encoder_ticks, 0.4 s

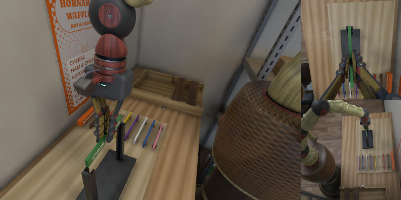R joints -46 24 28 90 10 35 111, 433 457 250, -3 12 -99, 96 29 0, 7. Torso joints 415. Camera 210 656 574, 40 -72 -57, -82 -56 13
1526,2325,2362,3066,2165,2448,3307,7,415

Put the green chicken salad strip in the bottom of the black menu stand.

1527,2342,2369,3060,2161,2435,3308,0,415
